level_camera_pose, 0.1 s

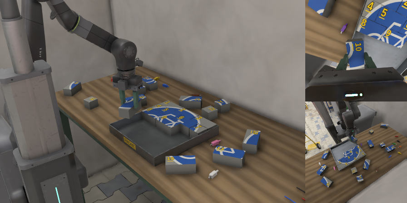R -135 593 1226, -1 100 0, 88 1 -47, 48. Camera 1555, -3 43 90, 100 7 0
R466648557499600500588501453048

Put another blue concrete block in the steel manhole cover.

R478648548500600500598500478038
